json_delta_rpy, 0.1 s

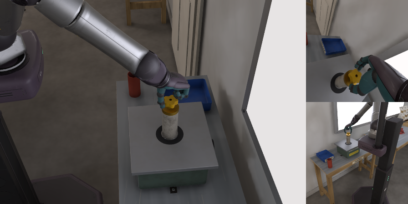R 541 -131 310, -1 1 -100, 87 50 0, 53, tips 15 13 124, 24 81 126, 6 81 125, -10 40 66, -21 39 60. Camera 338 -938 1098, 13 71 -69, 98 -19 -1

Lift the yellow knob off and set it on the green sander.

{"arm": {"position": {"x": 0.4, "y": -0.3, "z": -0.1}, "rotation": {"roll": -0.3, "pitch": 0.0, "yaw": -11.4}}}
